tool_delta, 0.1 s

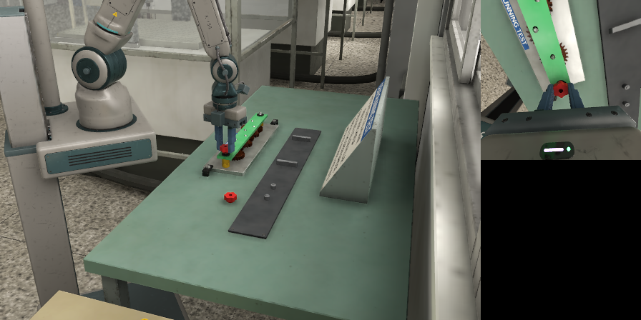R -43 559 1255, 0 100 0, 85 0 -52, 27. Base. Camera 632, 0 43 90, 100 0 0

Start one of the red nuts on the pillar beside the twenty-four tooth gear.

R500500501501500551490 B500500500
